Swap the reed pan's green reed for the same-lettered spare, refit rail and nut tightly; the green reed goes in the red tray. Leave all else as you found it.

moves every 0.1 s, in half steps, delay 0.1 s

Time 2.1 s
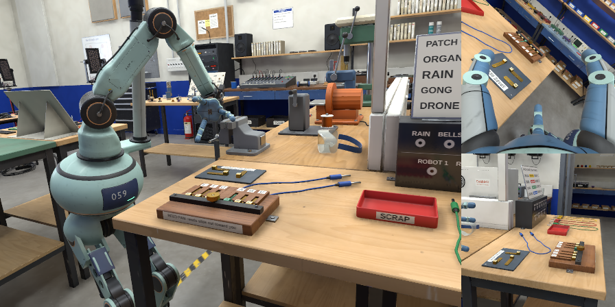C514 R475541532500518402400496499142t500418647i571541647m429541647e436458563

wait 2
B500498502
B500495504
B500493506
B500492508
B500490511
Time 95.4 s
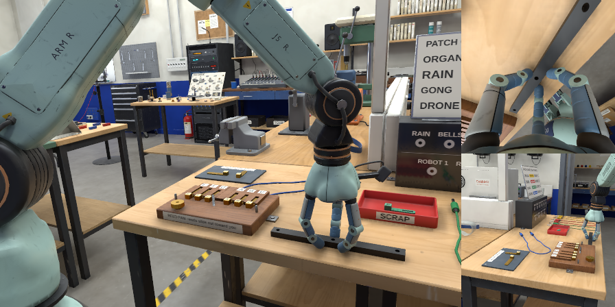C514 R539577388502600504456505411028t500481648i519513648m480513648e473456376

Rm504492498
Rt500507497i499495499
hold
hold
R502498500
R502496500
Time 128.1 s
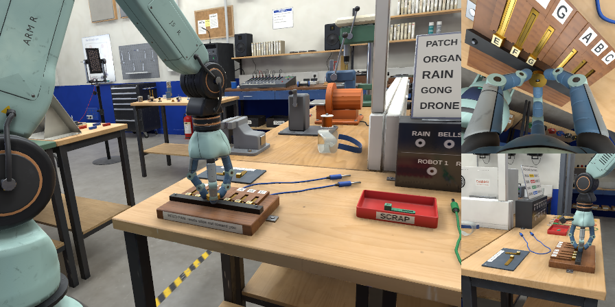C514 R483568427500600500587500451023t500480646i516510646m482510646e440442384

R500500500500618500500
R500500500500616500500
R500500500500618500500
R500500500500616500500
R500500500500608500500i483490490
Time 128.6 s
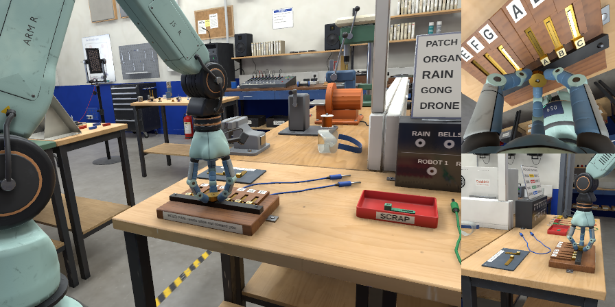C514 R483568427499600499494499400023t500480646i516510646m482509646e441443384

R500500502500568500500
hold
hold
hold
R500500500500496500500t500507497i491495496m509494496
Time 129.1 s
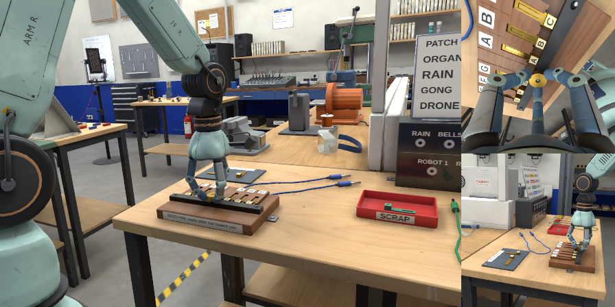C514 R483568427499600499445499416023t500480646i516510646m482510646e441443384

R500500500500486500500t500499500i499500500m501500500
R500500502500446498500t500498500i502501500m498501500
R500500502500406498500t500496500i504502500m497502500
R500500500500390500500
R500500500500388500500
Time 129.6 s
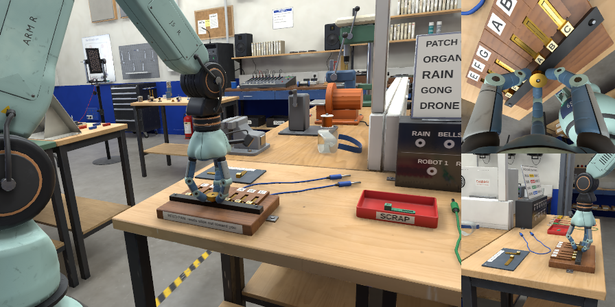C514 R483568427500600500492500400031t500477646i520512646m479511647e440442384

R500500500500388500500t500499500i502500500m499501500
R500500500498388500500t500499500m499501500
R500500498498388500500i501501500
R500500500500386500500i501501500
R500500500500388500500
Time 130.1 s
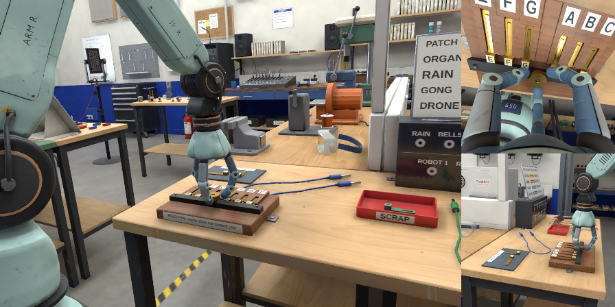C514 R483568427500600499577499437034t500475646i522512646m478512647e440442384

R500500500500386500500
R500500500500386500500
R500500500500386500500
R500500500500386500500
R500500500500386500500
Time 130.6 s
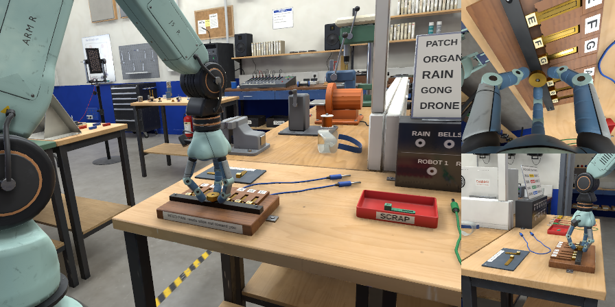C514 R483568427500600500593500538035t500475646i522513647m478512647e440442383

R500500500498388500500
R500498500498388500500
R500498500500388500500
R500500500500388500500
R500500500500388500500
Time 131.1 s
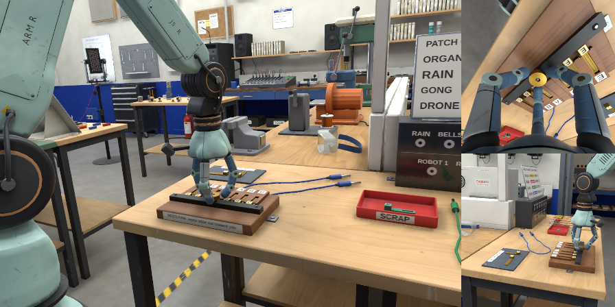C514 R483568427499600500510500599035t500475646i522513647m478512647e440442383

R500500500500386500500
R500500500500388498500
R500500500500386498500
R500500500500386500500
R500500500498388500500
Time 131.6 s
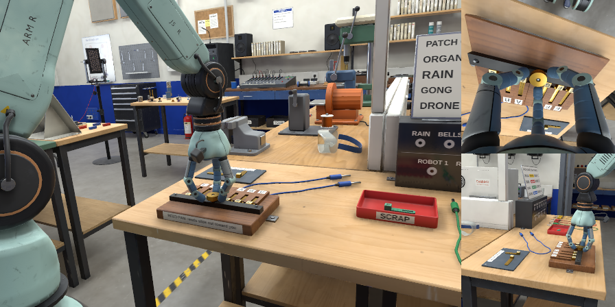C514 R483568427499600500417499556035t500475646i522513647m478512647e440442383

R500500500500388498500
R500500500500394500500
R500500500500434500500
R500500500500476500500
hold
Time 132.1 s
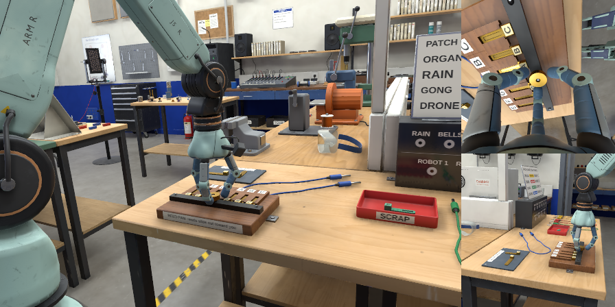C514 R483568427499600500405499468035t500475646i522513647m478512647e440442384

hold
R500500500500506500500t500504500i496497500m505498500
R500500500500510500500
R500500500500512500500t500504500i496497500m505498500
R500500500500520500500t500504500i496498500m500499500
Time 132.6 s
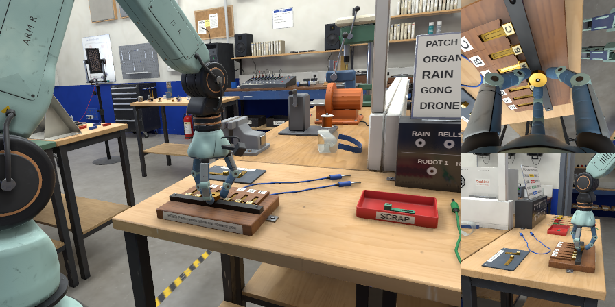C514 R483568427499600500405499470029t500477646i520511647m481511647e440442384

R500500500500556500500t500504498i494497497m507496497
R500500500500594500500t500515493i480490489m520488488
R500500500500612500500t500523487i471484480m530482479
R500500500500614500500t500526485i467483476m532480475
R500498500500614500500
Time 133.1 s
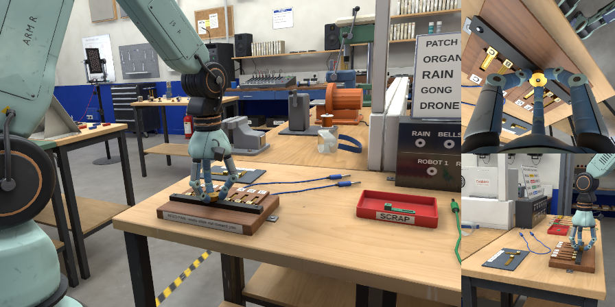C514 R483568427499600500405499533023t500481646i518509646m484511646e440442384

R500498500500614502500
R500498500500614502500
R500498500500616500500m531480476
R500498500500616500500
R500498500502610500500
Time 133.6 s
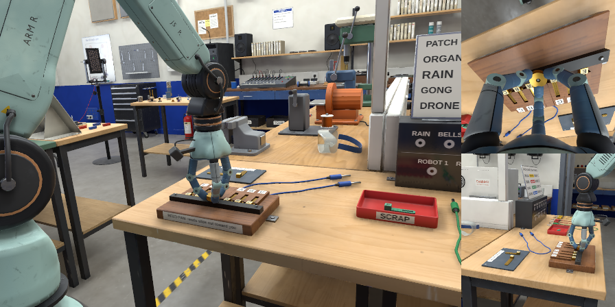C514 R483568427499600500485500599022t500481645i517508646m484511646e440442384

R500498500500592500500
R500498500500572500500
R500498500500562500500t500523488i469486479m528480479
R500498500500560500500t500517491i475490485m521484485
R500498500500558500500
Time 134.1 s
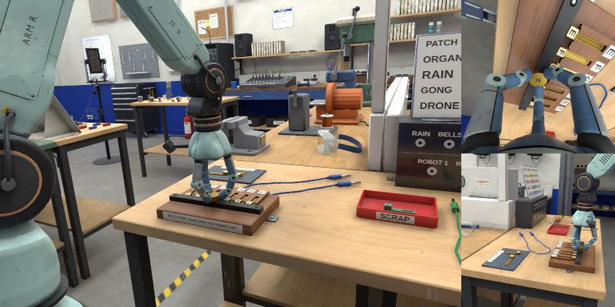C514 R483568427500600500562500579022t500481645i517509646m484510646e440442383

R500498500502560500500
R500498500502560500500
R500498500500560500500
R500498500500560502500
R500498500500558502500t500520489i472488482m525482482
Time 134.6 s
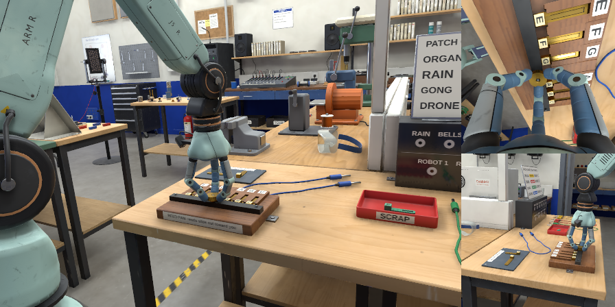C514 R483568427500600500596500528023t500480645i517509646m484510646e440442383

R500498500500558500500t500523487i469487479m527480479
R500498500500560500500t500525485i466486476m529478476
R500498502500562500500
R502498502500558500500i465488476
R502498502500544500500t500525486m527475477
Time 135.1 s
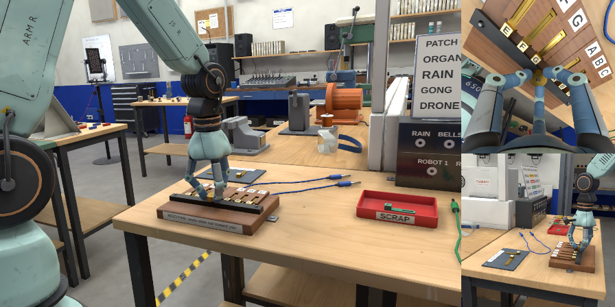C514 R483568426499600500596501473022t500481645i519506646m486513645e440442384

R502498502500530500500i463490476m526474477
R500500500500492500500
Ri463491475m525472476
hold
R500500500
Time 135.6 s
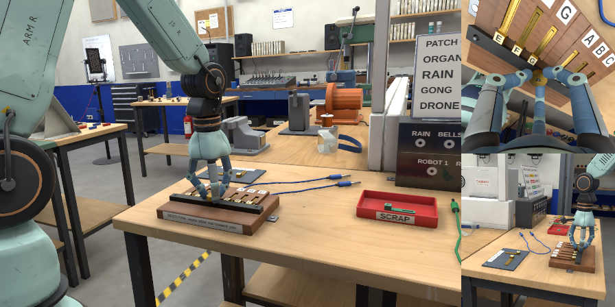C514 R483568427499600500594501465022t500481645i518507646m486512646e440442384

hold
R500500500500498500500t500517492i474491485m520483486
R500500500500486500500t500504499i493498498m505495498
R500498500500474500500t500499500i501501500m499501500
R500500500500468500500t500497500i503502500m497501500
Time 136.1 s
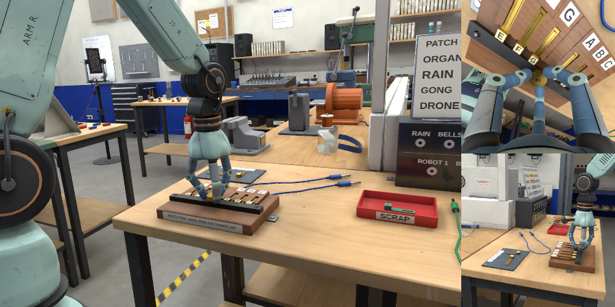C514 R483568427499600500596501473024t500480646i519507646m485512646e440442384

R500496500500472500500t500494500i506503500m494504500
R500480500t500479500i517512500m481510500
R500464500502496498500i517512500m480509500
R498454498505498495500t500487500i511509500m486505500
R498444498510500488500
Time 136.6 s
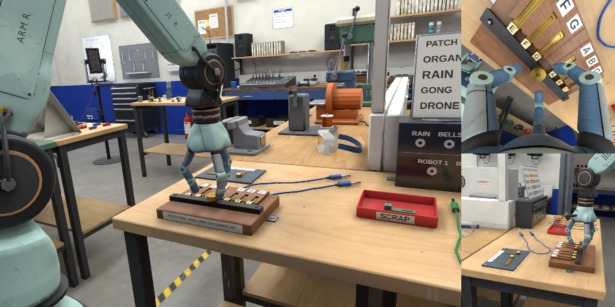C514 R483563427500600501599500489064t500459646i535519646m466521647e438441381

R498428498518500479500
R496412497526500472500
R495404495530500469500
R495402495533500467500
R496410497530500471500
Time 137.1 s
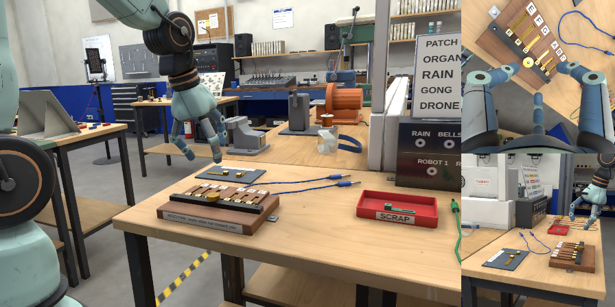C514 R483540426523595523597479486069t500458646i537521646m463522646e419435361

R496424497525500474500
R498444500518500481500
R500462500510500488500
R502482500
hold
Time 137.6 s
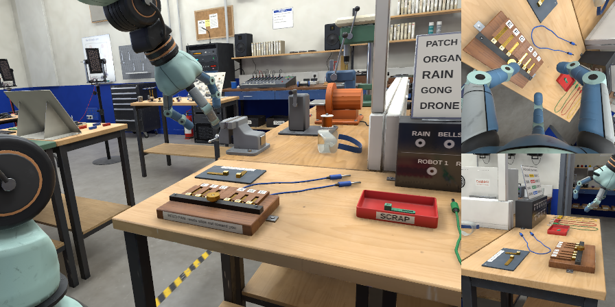C514 R483523426540583539592465481069t500458646i537521646m463522646e404436343

hold
R500500500
hold
hold
hold
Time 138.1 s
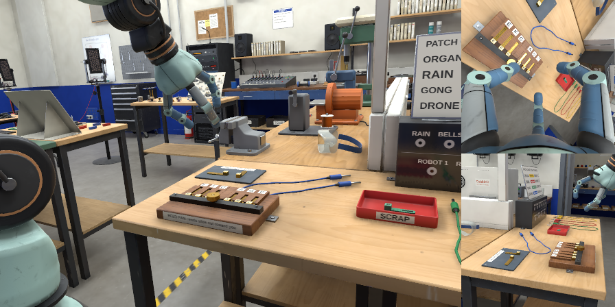C514 R483523427540583539592465481069t500458646i537521646m463522646e404436343

hold
hold
hold
hold
hold
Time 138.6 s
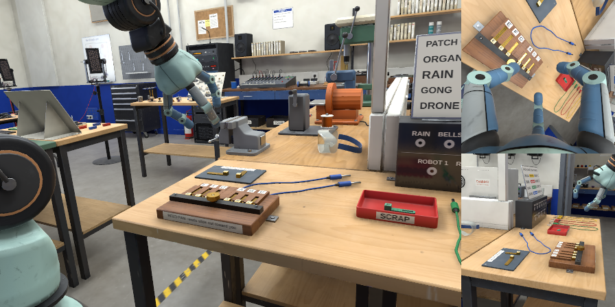C514 R483523427540583539592465481069t500458646i537521646m463522646e404436343

done
